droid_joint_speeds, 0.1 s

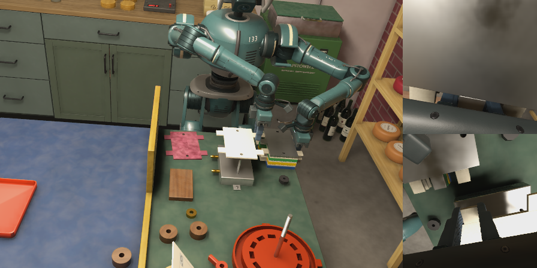R joints 113 -4 -115 74 -59 73 158, 463 76 130, 1 1 -100, 100 0 1, 25. L joints 80 59 -93 113 -100 82 145, 412 253 12, 0 0 -100, -100 0 0, 26. Torso joints 383. Base. Camera 1625 -255 989, -80 9 -60, 3 99 11

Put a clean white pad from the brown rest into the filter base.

[-0.04, 0.00, -0.04, 0.01, -0.03, -0.05, 0.01, 0.85, 0.00, 0.00, 0.00, 0.00, 0.00, 0.00, 0.00, 0.85, 0.000, 0.000, 0.000, 0.00]
